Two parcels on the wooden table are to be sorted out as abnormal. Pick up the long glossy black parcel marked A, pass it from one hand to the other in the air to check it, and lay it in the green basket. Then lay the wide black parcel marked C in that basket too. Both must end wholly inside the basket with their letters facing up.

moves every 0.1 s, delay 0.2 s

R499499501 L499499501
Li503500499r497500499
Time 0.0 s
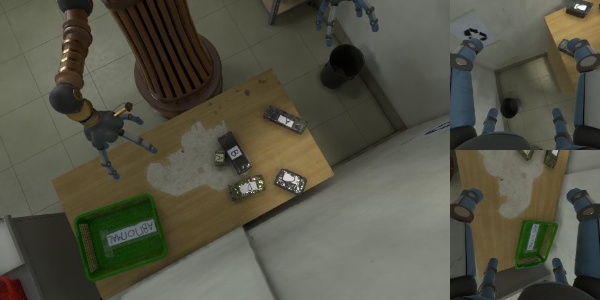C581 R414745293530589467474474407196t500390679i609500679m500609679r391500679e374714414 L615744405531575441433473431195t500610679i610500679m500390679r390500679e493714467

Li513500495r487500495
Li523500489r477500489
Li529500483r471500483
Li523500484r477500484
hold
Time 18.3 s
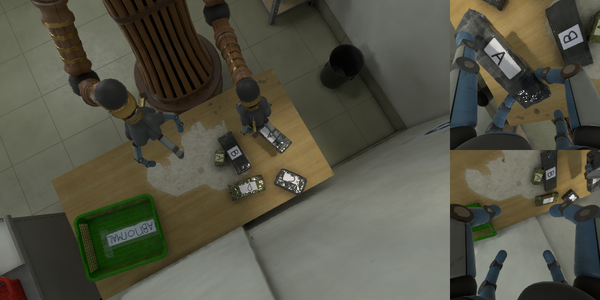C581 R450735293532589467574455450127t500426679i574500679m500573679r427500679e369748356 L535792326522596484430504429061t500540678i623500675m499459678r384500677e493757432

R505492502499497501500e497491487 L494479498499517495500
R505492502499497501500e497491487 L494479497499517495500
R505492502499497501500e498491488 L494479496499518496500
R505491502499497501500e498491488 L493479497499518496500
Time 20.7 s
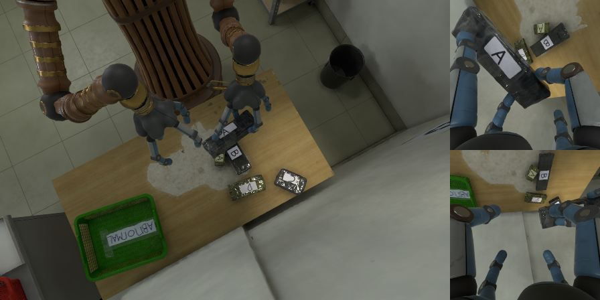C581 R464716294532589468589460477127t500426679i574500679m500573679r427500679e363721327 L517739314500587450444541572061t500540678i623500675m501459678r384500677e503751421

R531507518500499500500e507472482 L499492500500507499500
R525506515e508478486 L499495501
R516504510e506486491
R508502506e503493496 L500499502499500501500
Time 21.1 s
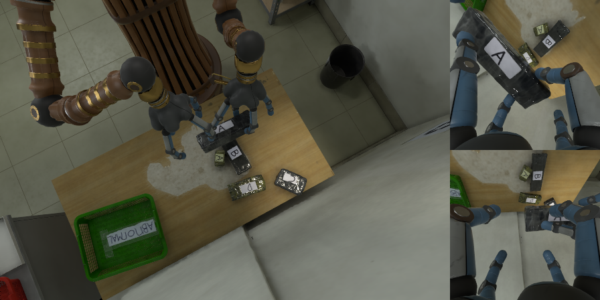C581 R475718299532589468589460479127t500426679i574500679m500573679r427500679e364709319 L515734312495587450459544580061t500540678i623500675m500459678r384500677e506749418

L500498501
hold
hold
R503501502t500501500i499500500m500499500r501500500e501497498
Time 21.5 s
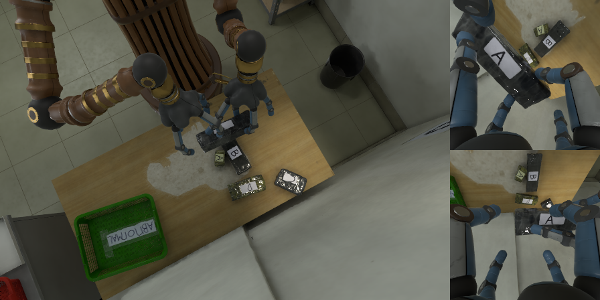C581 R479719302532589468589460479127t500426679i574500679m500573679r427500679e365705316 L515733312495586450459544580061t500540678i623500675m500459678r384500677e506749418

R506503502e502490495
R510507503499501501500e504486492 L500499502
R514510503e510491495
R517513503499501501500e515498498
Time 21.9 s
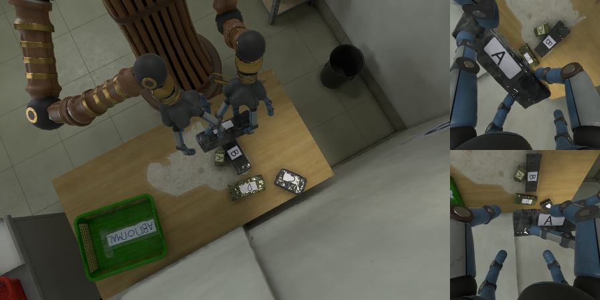C581 R481720302532589468589460479127t500427679i573500679m500573679r427500679e365703315 L515733312495586450459544580061t500540678i623500675m500459678r384500677e506749417

R518514503
R516515502500500501500
R513514501500500501500
R510512499
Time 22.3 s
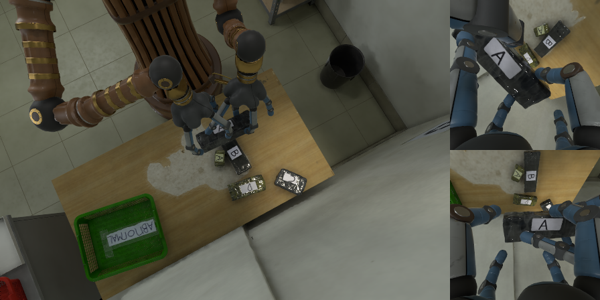C581 R487726302530589467590461478126t500427679i573500679m500573679r427500679e370701314 L515734312495586450459544580061t500540678i623500675m500459678r384500677e506749418

R507510499
R504507500
R502504501
R501502501
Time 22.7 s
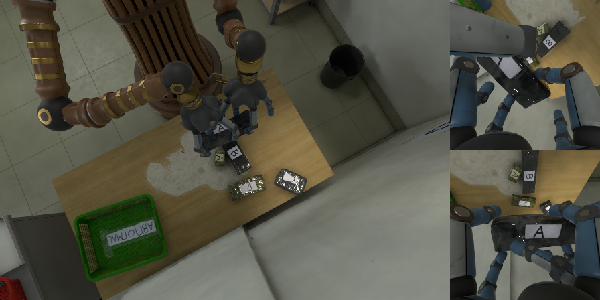C581 R492732301529590467590463477126t500427679i573500679m500573679r427500679e374703314 L515733312495586450459544580061t500540678i623500675m500459678r384500677e506749417

hold
R500499501
Rt500503500i497500500m500497500r503500500
Rt500508500i492500500m500492500r508500500
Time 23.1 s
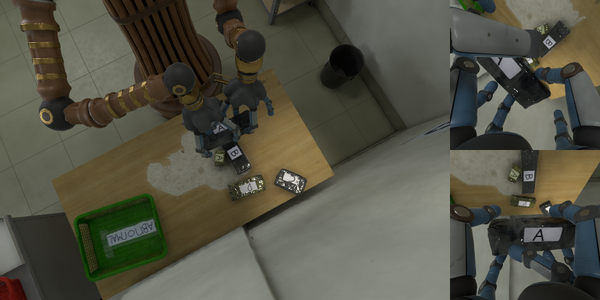C581 R493733301529590467590462478126t500427679i573500679m500573679r427500679e374704315 L515734312495586450459544580061t500540678i623500675m500459678r384500677e506749418

Rt500512500i488500500m500488500r512500500
Rt500512500i488500500m500488500r512500500
Rt500512500i488500500m500488500r512500500
Rt500511500i488500500m500489500r511500500
Rt500507498i489500497m500489497r511500497
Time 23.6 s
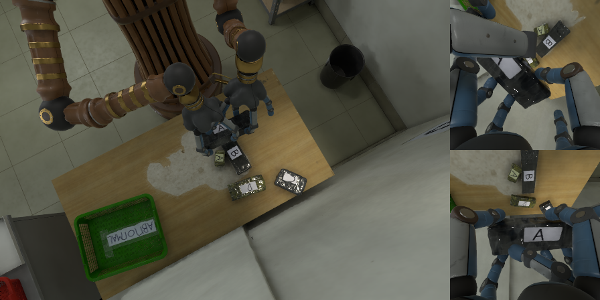C581 R493733301529590467590462478104t500438679i563500679m500562679r438500679e374704315 L515734312495586450459544580061t500540678i623500675m500459678r384500677e506749418

Rt500517494i475501492m501473491r526499491
Rt500527490i462502485m502459484r541498484
hold
Rt500525491i467507488m507465487r537493486
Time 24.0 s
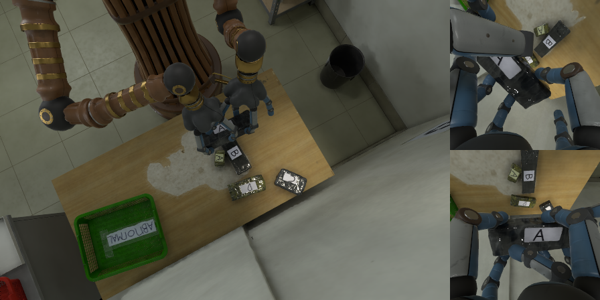C581 R493733301529590467590462477092t500444678i555498678m498556678r444502678e374704315 L515733312495586450459544580061t500540678i623500675m499459678r384500677e506749418

Rt500526491i469510488m513470488r531486488
Ri471513489m515472489r528482489
Ri471514489m516472489r528480489
Ri470515488m517472488r528478488
Ri470516488m518472489r528477489 L500499501500500500500t500479491i504500497m501531486
Rt500526490i470517487m519472488r528475488 Lt500493497i502500499m500511496
Ri470518487m520472488r527474488 Lt500501500i501500500m500499500
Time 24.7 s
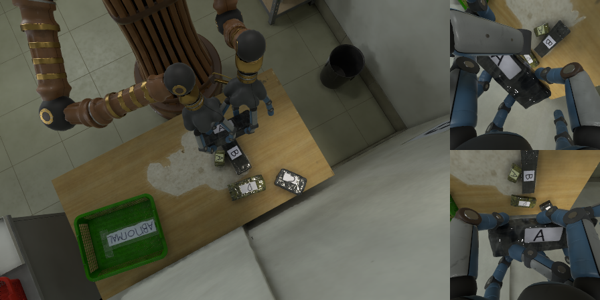C581 R493733301529590467590462477083t500446678i549493677m491548676r452509676e375704315 L515733312495586450459544580061t500540678i623500675m499459678r384500677e506749418

Rt500525491i469519487m521472489r527472488 Lt500501500
Ri469520487m522472489r527471488 Lt500501500m500498500
Ri469521486m523473488 Lt500501500i499500500m500498500
Ri468522486m524473488r527471487 Lt500505500i508500495m500494500r490500495
Lt500512500i515500490m501490500r483500491
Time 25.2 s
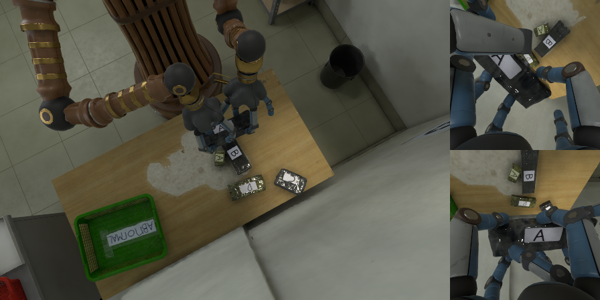C581 R493733301529590467590462477083t500446678i549494677m491548676r452509676e375704315 L515733312495586450459544580067t500543679i623500674m499457679r384500677e506749418

Rt499525491i469524486m525472488 Lm501491500r483500490
Rt499525491i469525486m526472488r527471488 Lt500506500i509500493r484500489
Rt499525491m527472487 Li506500495r486500489
Lt500499500i505500496r488500491
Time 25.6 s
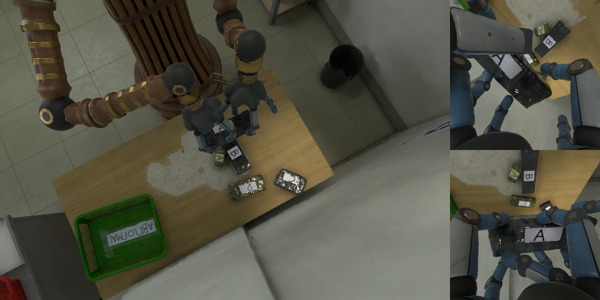C581 R493733301529590467590462478083t500446678i550494677m492549676r452509676e375704315 L515733312495586450459544580087t500554679i636500666m500448679r369500669e506749417

Rt499525491i469526486m528471487r526470488 Li506500495
hold
Li505500496r499500499
Li505500496
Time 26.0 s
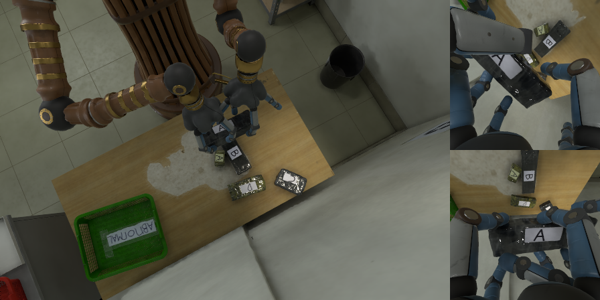C581 R493733301529590467590462478083t500446678i550494677m492549677r452509676e375704315 L515733312495586450459544580088t500554679i640500663m500447679r354500658e506749417

Li505500496
Li503500497
Lr498500498
hold
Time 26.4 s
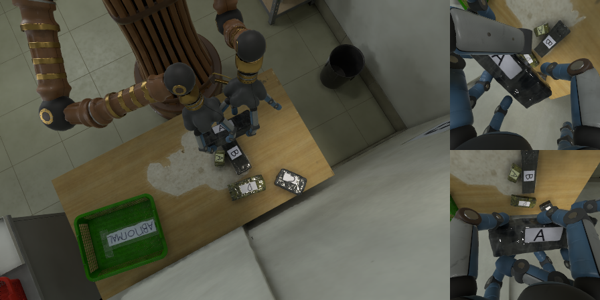C581 R493733301529590467590462478083t500446678i550494677m492549677r452509676e375704315 L515733312495586450459544580088t500554679i644500659m500447679r356500659e506749418

hold
R498499500 L502499503r497500497
R495498499 L505498505
R491498497 L510496508
R488498496 L514494511
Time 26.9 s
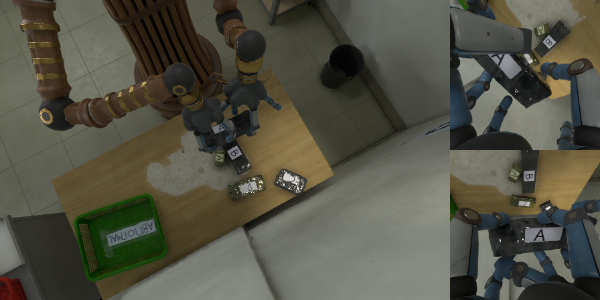C581 R493733301529590467590462478083t500446678i550494677m492549677r452509676e374704315 L516733313495586450459544580088t500554679i646500657m500447679r356500660e506749418

R487499495 L518493514e516497505
R488498495t499525490i469526485m528470486r527470487 L520493514e528496509
R489498496 L520493515e533495511
R488498495 L522492517e535494513
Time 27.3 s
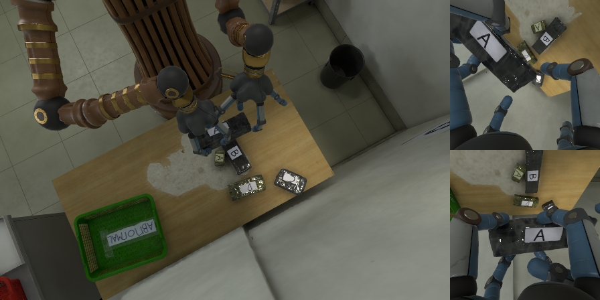C581 R488733299529590467590462478083t500446678i550494677m492549677r452509676e369705315 L521731317495586450459544580088t500554679i646500657m500447679r356500660e509749419

R488497495500501500500 L524491518e536492515
R487497494500502499500 L524490519e535491515
R485495491500504499500 L527489521e536490517
R481491487501507498500 L532486524e539487519
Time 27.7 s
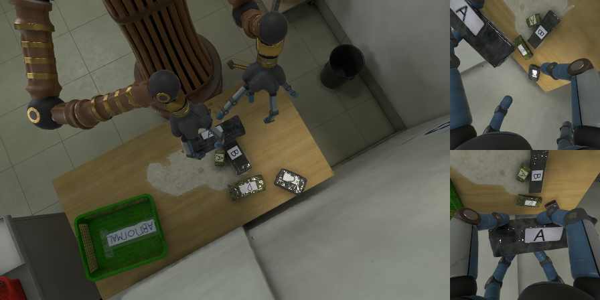C581 R483733296529590466590462477083t500446677i550494677m492549677r452509676e364705316 L531728323495586449459544580088t500554679i646500657m500447679r356500660e524747425

R478487483502510496500t499525491r528470487e484499502 L536484527e541484522
R474484478502513495500e483499503 L539481529e541482523
R472481474502516495500e484500503 L541479530e540480524
R471480472502518494500e486500503 L541478530e541476527
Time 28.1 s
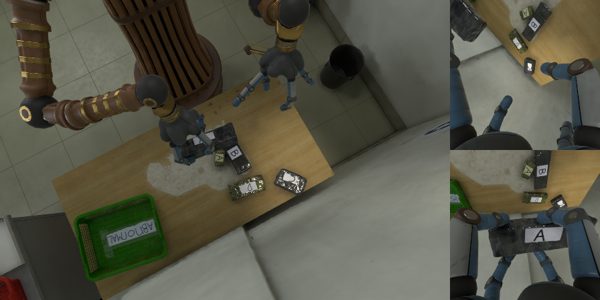C581 R475730290529589465585459468083t500446677i550494677m492549677r452509676e358706317 L545723333495586449459544580088t500554679i646500657m500447679r356500660e540742434

R470480472502518494500t499525491e487500503 L541479530e543472533
R470480472502518494500t499525491e489499502 L541479530e544468538
R471480473502518494500t499525491e491498501 L541478530e542464542
R471480473502518494500t499526491e492497501 L541478530e539460545
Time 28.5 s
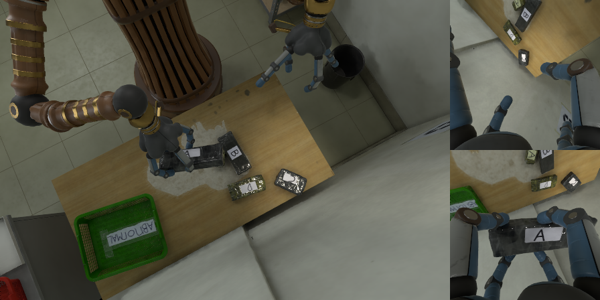C581 R462722278527588461570454446083t500446677i550494677m492549677r452509676e350706319 L563714345495586449459544580088t500554679i646500657m500447679r356500660e558733447

R470480473502518494500t499526491i469526486e493496500 L541478530e535457547
R470480472502518494500t499526491e494495499 L541478530500501500500e531454548
R471479472502517494500t499526491e491489497 L541478530e527451548
R470480472502518494500t499526491e485478494 L541478530e521454544
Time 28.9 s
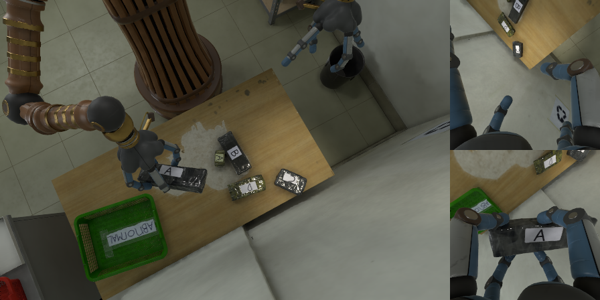C581 R449713265524587457548451428083t500446677i550494677m492549677r452509676e346705320 L582705357495586450459544580088t500554679i646500657m500447679r356500660e575716468

R469480472502518494500t499526491e486479494 L540478530e512466531
R469480472502517494500t499526491e492486496 L540478530e507477519
R471480472502517494500t499526491r529470487e489480495 L539480528e507472520
R471480472502518494500t499526491e487475494 L535482525e507469521
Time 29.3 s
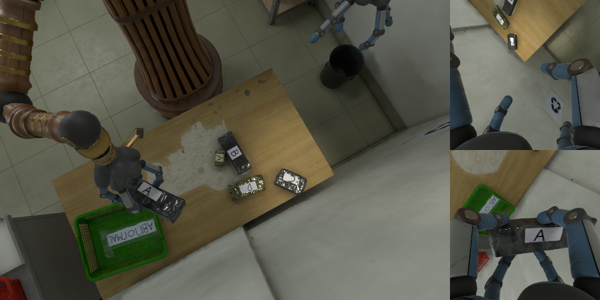C581 R436705253519587454522451416083t500446677i550494677m492549677r452509676e340698319 L600696370494586450459544580088t500554679i646500657m500447679r356500660e584698487

R469479473501518494500t499526491i470526486e492481495 L528484522e505477513
R469480473501518494500t499526491e498488496 L518488516
R470480472502518494500t498526491e501488495 L510493509
R470480471502517494500t498526491e501486495 L504496504
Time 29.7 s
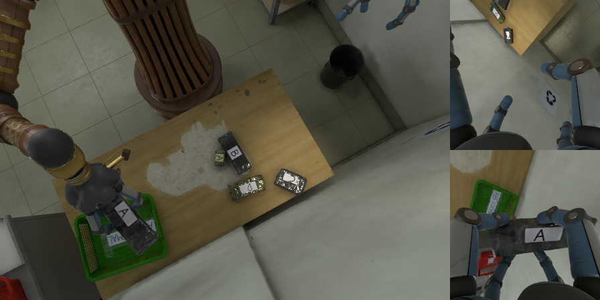C581 R423696240515587453495453412083t500446677i550494677m492549677r452509676e335690317 L616688381494586450459544580088t500554679i646500657m500447679r356500660e587687495

R471481473502517494500t498526491e502486495
R473481475501516495500t498526491e504486494
R476484479501514496500t498526491e504489495
R483487485500510497500t498526491e503490496
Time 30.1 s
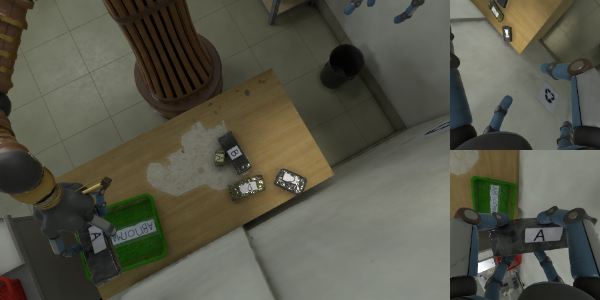C581 R410688227510588453467459415083t500446677i550494677m492549677r452509676e335684315 L619687383494586450459544580088t500554679i646500657m500447679r356500660e587685496

R489492492499506498500t498526491
R494496497499503499500t498526491
Rt498526491
Rt498526491
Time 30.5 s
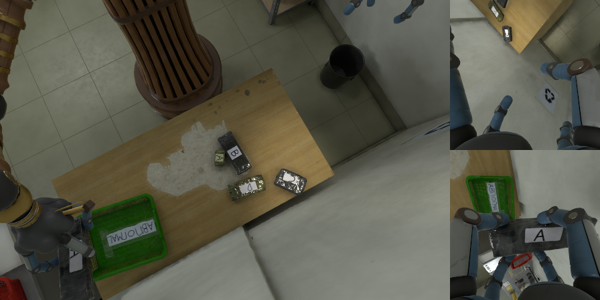C581 R403683220507588453452462421083t500446677i550494677m492549677r452509676e335680313 L619687383495586450459544580088t500554679i646500657m500447679r356500660e587685496

Rt498526491
Rt498526491
R499501501t498526491 L499501501
R499504501t498526491e502504499 L498505501e501505496
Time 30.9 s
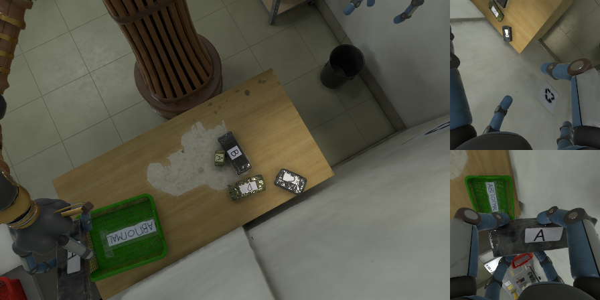C581 R402683220507588453451462421083t500446677i550494677m492549677r452509676e335680313 L619687383495586450459544580088t500554679i646500657m500447679r356500660e587685496

R499508501t498526491e502508498 L498508501e502509496
R499511501t498526491e503512498 L499511501e502512496
R499513501t498526491e503514499 L499514500e502514496
R498516501t498526491e502517499 L499517500e501517496
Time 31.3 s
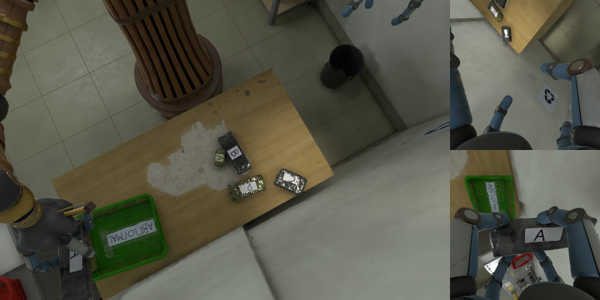C581 R402686220507588453451462421083t500446677i550494677m492549677r452509676e335682313 L619690383495586450459544580088t500554679i646500657m500447679r356500660e587688496

R498520502t498526491e502520499 L499520501e501520497
R499523502t498526491e503522499 L499522502e501522497
R499525501t498526491e503524500 L498525501e500524497
R499522501t498526491e503522499 L499522501e500521497
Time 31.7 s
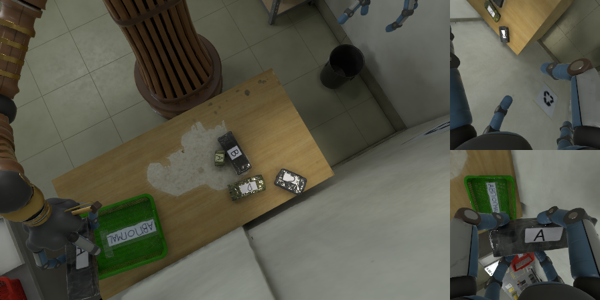C581 R402695220507588453451462421083t500446677i550494677m492549677r452509676e335690314 L619698383495586450459544580088t500554679i646500657m500447679r356500660e587696496

R499520501t498526491e503520499 L499520501e501520497
R499519501t498526491e503519499 L499519501e501519497
R498517501t498526491e502518499 L498518501e501518497
R499517501t498526491e502518499 L499517501e501518497
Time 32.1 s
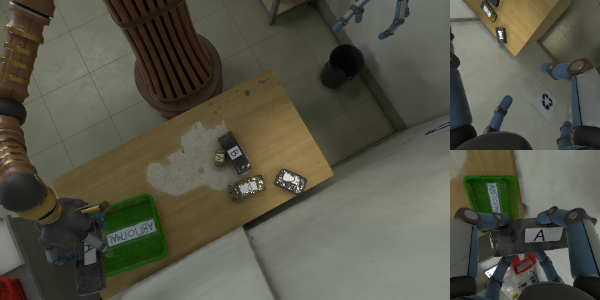C581 R402705220507588453451462421083t500446677i550494677m492549677r452509676e335700314 L619709383495586450459544580088t500554679i646500657m500447679r356500660e586706496

R499517501t498526491e502518499 L499517501e502518497
R499519501t498526491e503519499 L499519501e501519497
R499517501t498526491e503518499 L499517501e501518497
R499516502t498526491e502517499 L499516501e501517497
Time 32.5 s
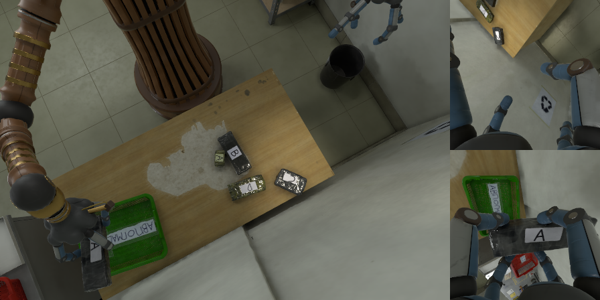C581 R402713220507588453451462421083t500446677i550494677m492549677r452509676e335708314 L619717383495586450459544580088t500554679i646500657m500447679r356500660e586714496

R498516502t498526491e502517499 L498517501e501517497
R498516501t498526491e502517499 L498516501e501517497
R499517501t498526491e503517498 L499516501e502517497
R499519501t498526491e503519498 L499519501e501520497
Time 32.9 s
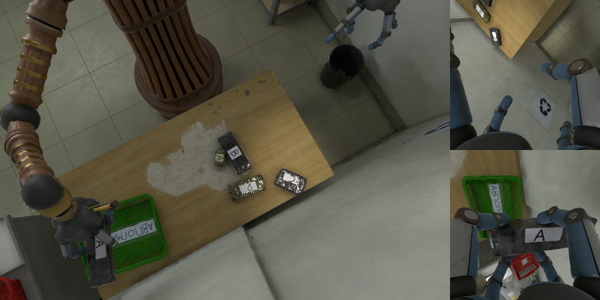C581 R402721220507588453451462421083t500446677i550494677m492549677r452509676e335716314 L619725383495586450459544580088t500554679i646500657m500447679r356500660e586722496

R499520501t498526491e503520499 L499521501e501520497
R499519501t498526491e502519499 L499519501e501519497
R499518501t498526491e502519499 L499518501e501519497
R499518501t498526491e503519499 L499518501e501519497
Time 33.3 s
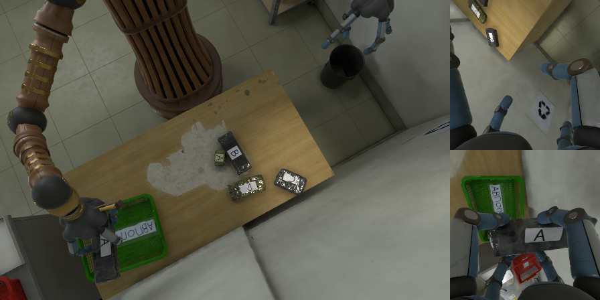C581 R402730220507588453451462421083t500446677i550494677m492549677r452509676e335725314 L619734383495586450459544580088t500554679i646500657m500447679r356500660e586731496

R499516501t498526491e503517498 L499517501e502517497
R499518501t498526491e502519498 L499518501e502519497
R499521501t498526491e502521499 L499521501e501521497
R499520501t498526491e502521499 L499520500e501520497
